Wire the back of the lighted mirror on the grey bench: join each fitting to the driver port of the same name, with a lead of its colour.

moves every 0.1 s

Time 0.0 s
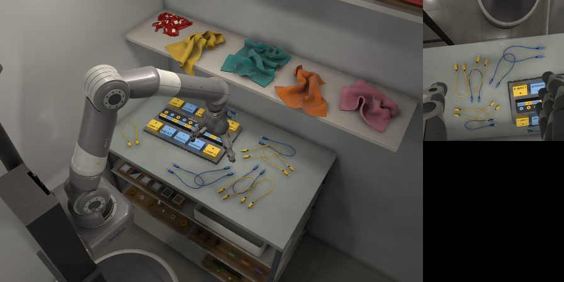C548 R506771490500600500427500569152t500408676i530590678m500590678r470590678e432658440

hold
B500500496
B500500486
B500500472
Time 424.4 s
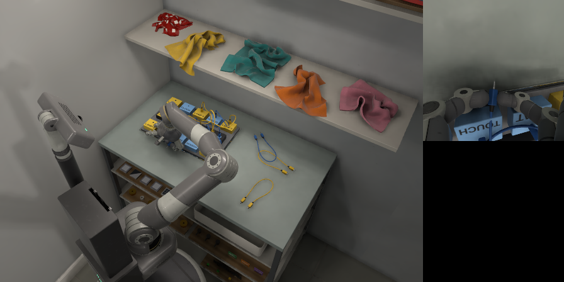C548 R452842555489597522423478560011t500481657i530618663m500515659r470620660e511762456

R500500499t500503499i500491507r500492506
Ri500493505r500492506
R500501499499499500500t500504498i500495504r500492506
R498500495497495501500
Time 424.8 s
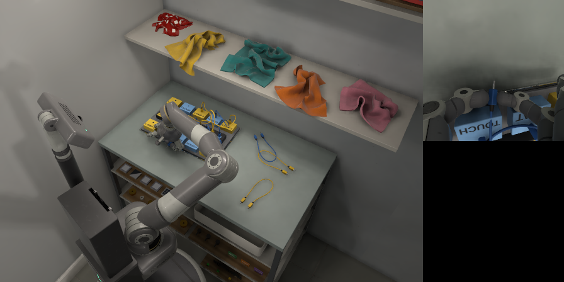C548 R452842554488597522422477559010t500481657i530610669m500515660r470618663e511762456

R495500490494490502500t500505498m500494497r500492506
R493501486490487501500
R493504485486487499500
R494506486485489495500
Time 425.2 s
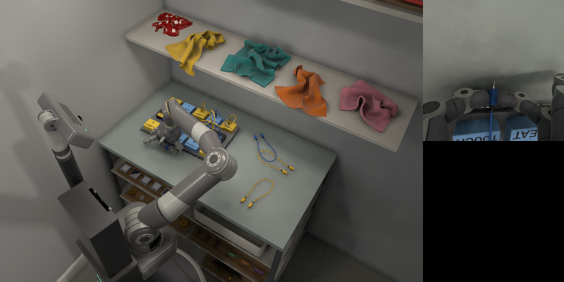C548 R449842548484599504413484547010t500482657i530606671m500515660r470611667e511763459

R495503488487492494500r500492505
R496501493492496496500r500492505
Rr500492505
Rr500492505
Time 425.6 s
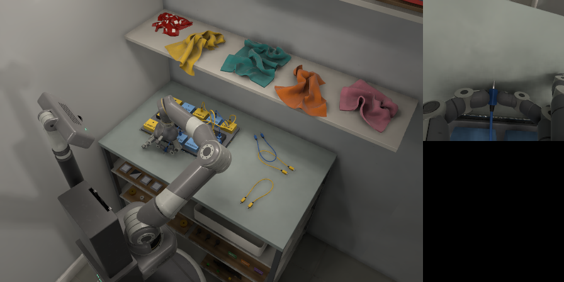C548 R448843545489599494410492544010t500482657i530606672m500515660r470604672e505760465

R500500499
R500500499499500499500t500503499i500501499m500495498r500497502
R501501500499500498500t500501499i500501500m500498499r500500499
R500502500498500496500t500499500i500501500m500501500r500501499e495499506
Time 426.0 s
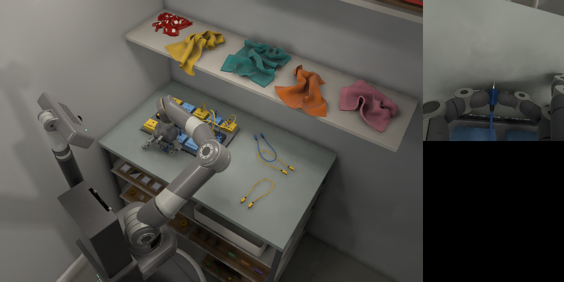C548 R448843545490599494410494544011t500481657i530605672m500515660r470604672e505759465

Rt500498500m500502500
Rt500497500m500503500
hold
hold
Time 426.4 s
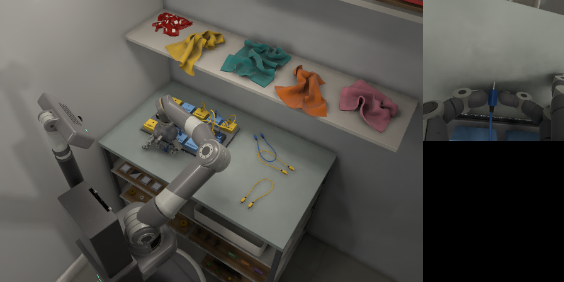C548 R448843545491599493410495544016t500479658i530605672m500518660r470606671e505760466

hold
Rr500498502
Rr500497502
R500502501499505498500
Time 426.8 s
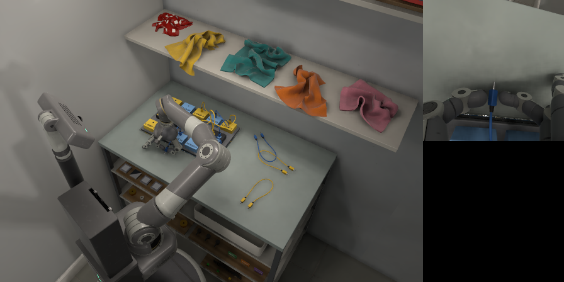C548 R448843545491599494411495545017t500478657i530605672m500519660r470606671e505760466

R500503502499509497500r500498501
R501504503499511497500r500496502
R502504503499512497500
Rr500493504
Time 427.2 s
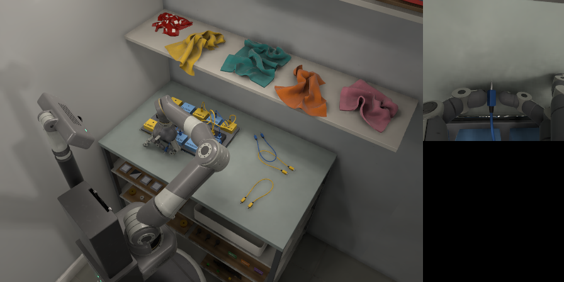C548 R448843546492600495417496556017t500478657i530605672m500519660r470609669e504758466

R503503502499504498500r500492505
Rr500491505
Rr500490506
Rr500489506
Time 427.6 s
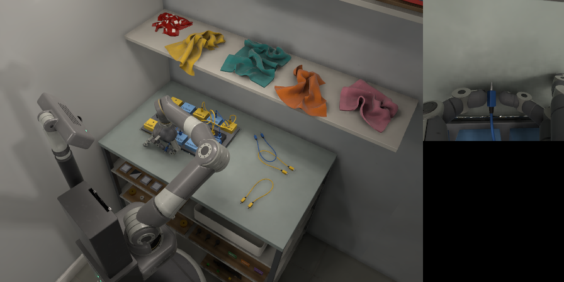C548 R448843546492600496417496556017t500478657i530605672m500519660r470608669e504758466

Rr500488507
R503503502498503498500
R504503503500498497500r500487507
R505503503501493497500r500486507
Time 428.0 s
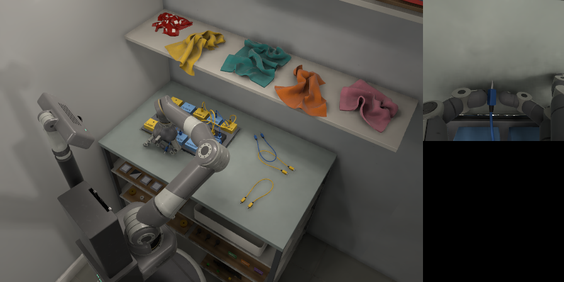C548 R448843547493600498415495552017t500478657i530605672m500519660r470607670e504758465

R504503501500495498500
Rr500487507
hold
Rr500487507
Rt500504501i500517487m500496500r500514490
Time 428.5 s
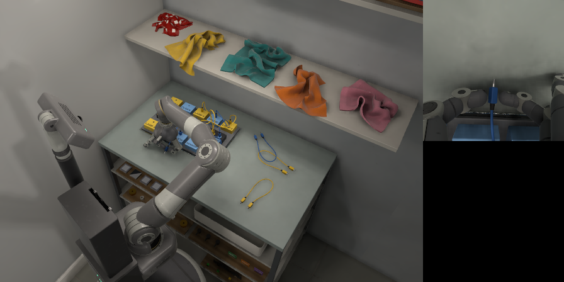C548 R449843547493600499413495550017t500478657i530606672m500519660r470605671e504758465

Rt500505501i500519485m500495500r500518487
Rt500505500m500495500r500518487
R499500500499500499500t500505500m500495500
Rt500501499m500496498
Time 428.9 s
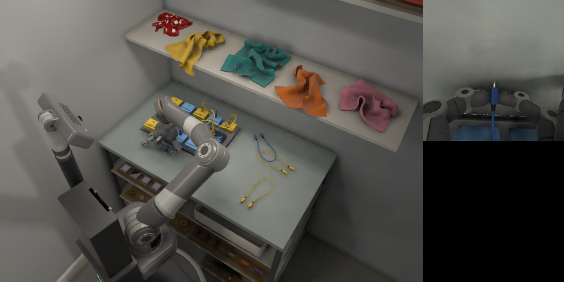C548 R449844547494600497413496550009t500483659i530620661m500514661r470624658e504758465

Rt500506496i500502498m500488493r500498502
Rt500511492i500498502m500481487r500494505
Rt500513491i500494505m500480487r500491507
Rt500513492i500493505m500480489r500491507
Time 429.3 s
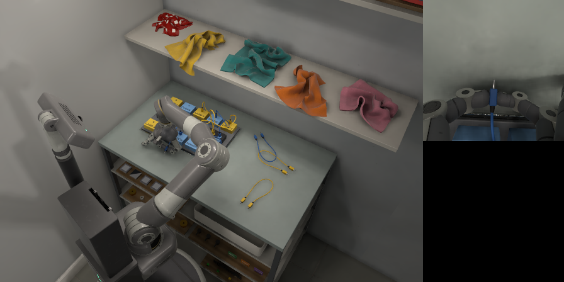C548 R449844547495600497413497550005t500484657i530616664m500512658r470616664e503758466

Ri500493505r500492506
Ri500494504r500492505
Ri500493504r500492505
Ri500493504r500492505
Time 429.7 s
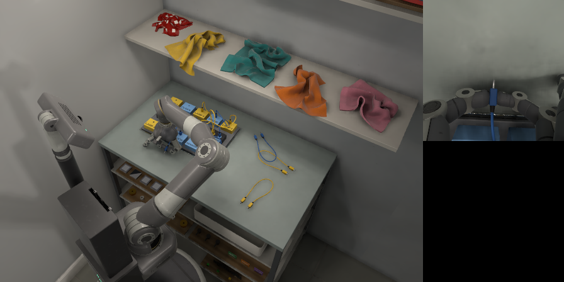C548 R449843547494600497413496550005t500484657i530608670m500511659r470611668e503758465

R501501499500500500500i500493504r500492505
R500498498i500493504r500492505
R500494498501500500500
R499487498502501501500i500495503r500492505e503498493
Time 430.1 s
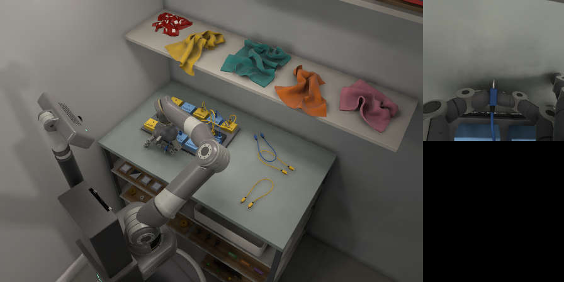C548 R449841546493600499414495550005t500484657i530601674m500511659r470604672e504757464

R498479499503502501500
R499470503507505499500
R499462507511508495500
R500454512514512491500e482473481
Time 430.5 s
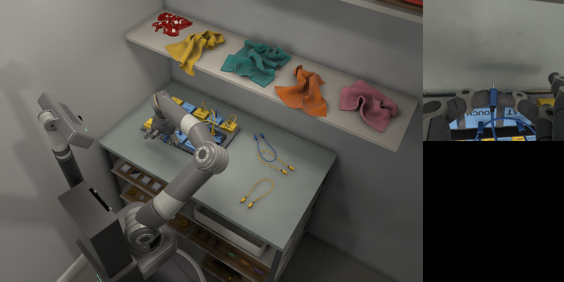C548 R449827549499599512418492557005t500484657i530599675m500511659r470600675e502751457

R501451517516515489500
R505456521516517487500
R509463524515519485500
R514474527513522484500e457473505
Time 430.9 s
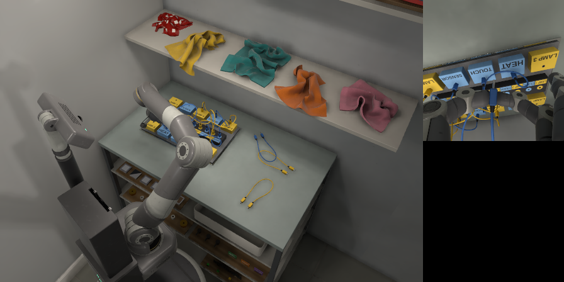C548 R453808559525592531436492576005t500484657i530599675m500511659r470600675e488738452

R517483528512523485500e457480515
R518488527510521486500e465490523
R516490523508519487500e472497527
R515493522506517487500e473501530
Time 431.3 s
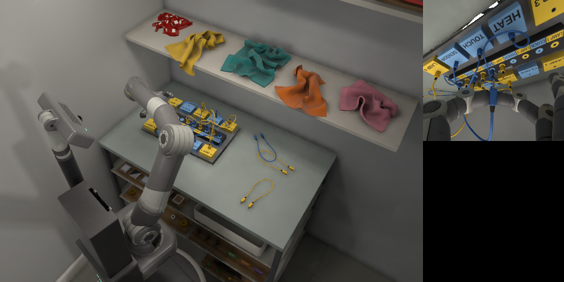C548 R461803570553579530461491592005t500484657i530599675m500511659r470600675e472732462

R514495521505516487500e474505532
R512499520504516489500
R510504520503516490500
R508507521502515490500
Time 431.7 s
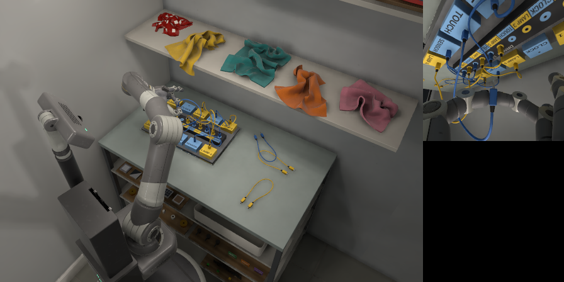C548 R466802579571568518484491598005t500484657i530599675m500511659r470600675e462736477

R505516523501516490500
R502528525500518491500
R499539524500517493500
R500543520500513495500e481542542
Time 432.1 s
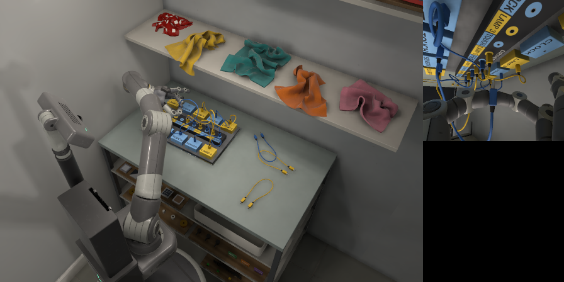C548 R468815588580560498509491599005t500484657i530599675m500511659r470600675e451751498

R503538512500509497500e490534529
R505528506500504498500e498520516
R503515502500501499500
R501506500
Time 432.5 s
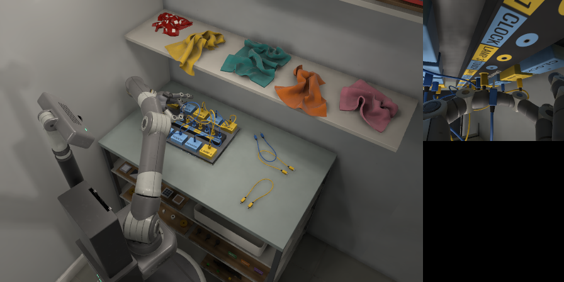C548 R469825591581558493515491598005t500484657i530599675m500511659r470600675e448761507

hold
hold
hold
Rt500513492i500510494m500481490r500509494
Ri500513492r500513492
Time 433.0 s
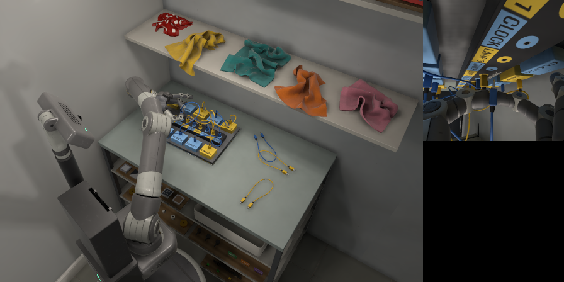C548 R469825591581558493515491599005t500484657i530604673m500512659r470604672e448761507

Ri500513492r500513492
Ri500513491r500513491
Ri500511491m500481489r500509493
Rr500505496
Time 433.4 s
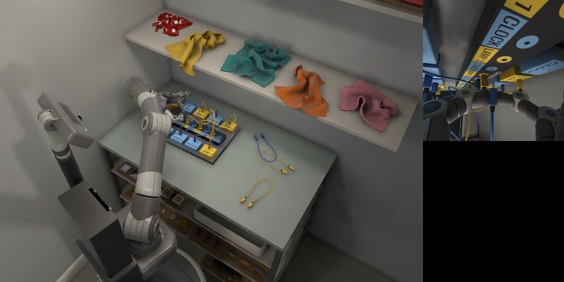C548 R469825591581558493515491599005t500484657i530618663m500512659r470618663e448761507

Ri500507494r500505496
Ri500507494
hold
hold
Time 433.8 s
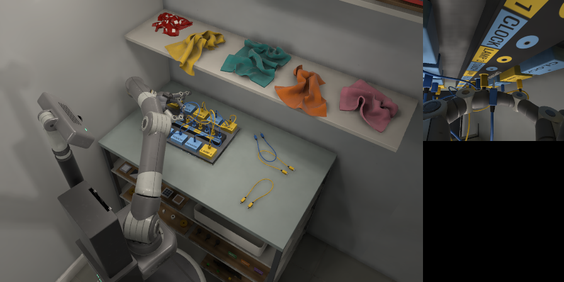C548 R469825591581558493515491599005t500484657i530626656m500512659r470621660e449761507

R501504499
R501508498
R501509498499500500500
R500508499
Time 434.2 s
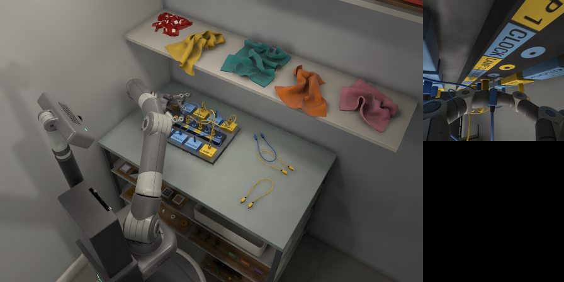C548 R469828590581558493515492599005t500484657i530626655m500512659r470621660e449762507

R500505499
hold
hold
hold
R500500501
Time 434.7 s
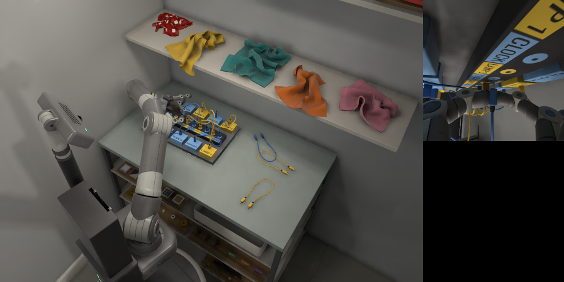C548 R469829590581558493515492599005t500484657i530626655m500512659r470621660e449762507

hold
R500501500
R500502500
R500502500
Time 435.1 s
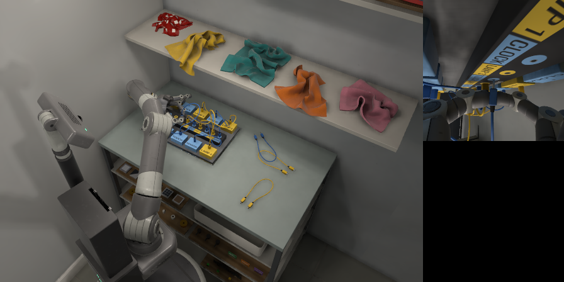C548 R469830590581558493515492599005t500484657i530626655m500512659r470621660e449763508

R500502500
hold
R500501500
hold
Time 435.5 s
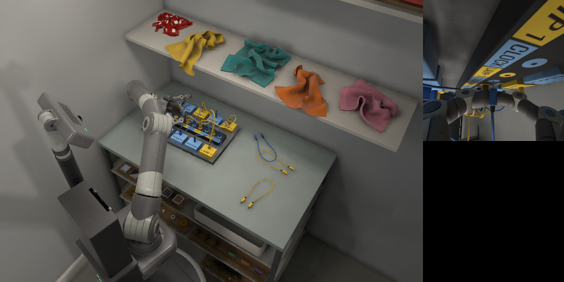C548 R469830590581558493515492599005t500484657i530626655m500511659r470621660e449763508

hold
R500502500
R500503500
R500504500
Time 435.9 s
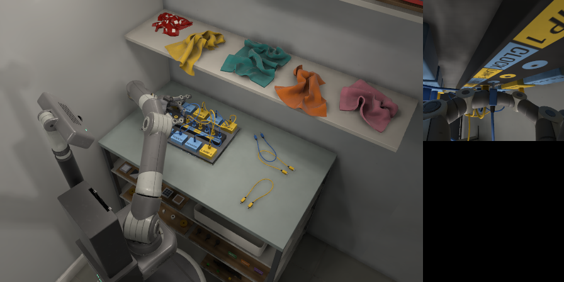C548 R469831590581558493515492599005t500484657i530626655m500512659r470621660e449763508

R500504500
R500504500
hold
hold
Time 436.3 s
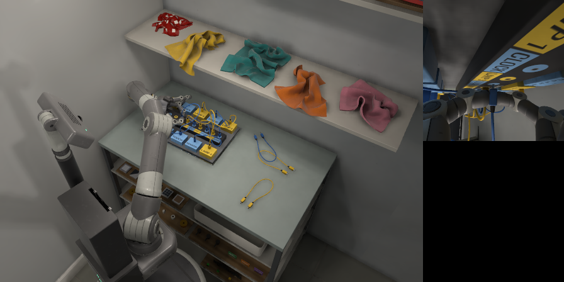C548 R469831590581558493515492599005t500484657i530627655m500512659r470621660e449763508

R501501500t500510494m500485492r500503497
R501500500t500503498m500494498r500501499
Rt500499500m500500501r500500501
R500499499500500502500t500498500m500501500
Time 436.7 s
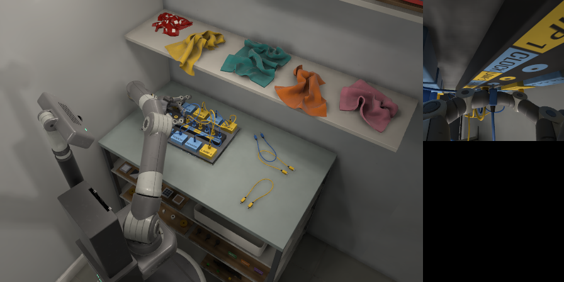C548 R469831591581558493515492599007t500483657i530627655m500512660r470620661e449763508

R500497500501499509500t500497500m500502500r500501499
R500495501502499518500m500502499
R499492501503498525500e538492485
R498490501503498528500r500499501e544494482
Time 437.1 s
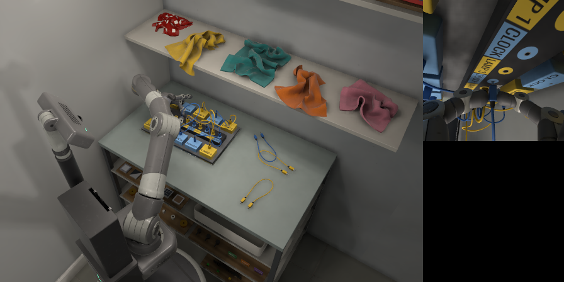C548 R468830591565575496515492599012t500480657i530627655m500515659r470622660e460760503

R499490501503498527500r500500501
R499492501503498523500t500501500m500501500r500501499
R499496501502499514500i500499501m500502501r500502498
Rr500502498
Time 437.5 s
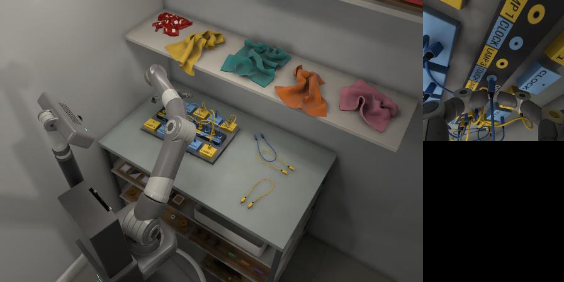C548 R467827591540592501514493599012t500480657i530627655m500516659r470621660e473759497

Rt500500501i500498501r500504496
Ri500499501
Rr500505496
hold
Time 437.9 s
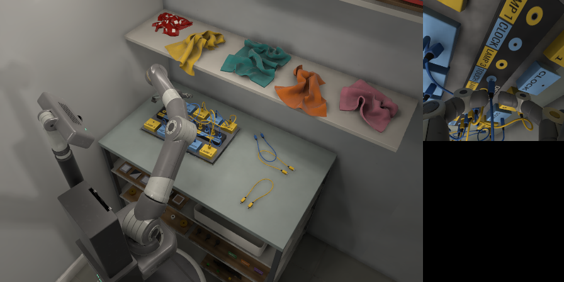C548 R467827592538593501515493599013t500480658i530625656m500517660r470621660e473760497

R501500499
R502501498
R503501499
hold
